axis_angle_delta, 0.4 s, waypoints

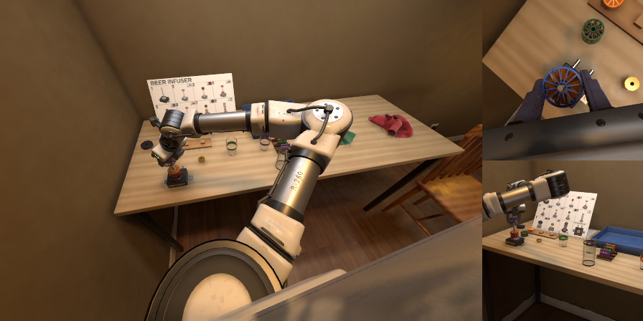R 717 121 143, 36 37 -86, 71 -71 0, 49. Camera 244 -23 598, 63 -20 -75, -30 -95 0

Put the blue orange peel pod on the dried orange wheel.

position: 0.0 0.0 -4.4; rotation: 0.21 -0.10 -0.97 0.3; gripper: 6.6
